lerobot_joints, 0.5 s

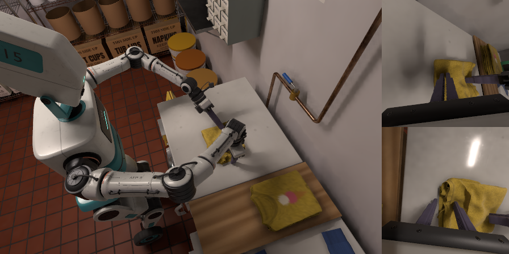R joints 97 30 -113 66 109 -72 33, 584 -216 3, 1 10 -100, 4 99 10, 52. L joints 86 20 -103 74 100 -31 -125, 614 -57 16, 33 -62 -71, -1 -75 66, 6. Torso joints 343. Base. Camera 333 -638 947, 13 57 -82, 92 -37 -11
{"right_j1.pos": 97.3, "right_j2.pos": 30.4, "right_j3.pos": -112.7, "right_j4.pos": 65.9, "right_j5.pos": 108.7, "right_j6.pos": -72.0, "right_j7.pos": 33.5, "right_grip.pos": 40, "left_j1.pos": 85.8, "left_j2.pos": 20.0, "left_j3.pos": -103.0, "left_j4.pos": 74.4, "left_j5.pos": 100.3, "left_j6.pos": -30.9, "left_j7.pos": -125.0, "left_grip.pos": 5, "t1.pos": 342.5, "forward.pos": 0.0, "left.pos": 0.0, "turn_left.pos": 0.0}

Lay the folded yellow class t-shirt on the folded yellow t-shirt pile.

{"right_j1.pos": 97.0, "right_j2.pos": 30.1, "right_j3.pos": -112.5, "right_j4.pos": 65.9, "right_j5.pos": 108.6, "right_j6.pos": -71.8, "right_j7.pos": 33.7, "right_grip.pos": 33, "left_j1.pos": 85.8, "left_j2.pos": 19.9, "left_j3.pos": -103.0, "left_j4.pos": 74.3, "left_j5.pos": 100.4, "left_j6.pos": -31.0, "left_j7.pos": -125.2, "left_grip.pos": 6, "t1.pos": 342.3, "forward.pos": -0.1, "left.pos": 0.0, "turn_left.pos": 0.0}
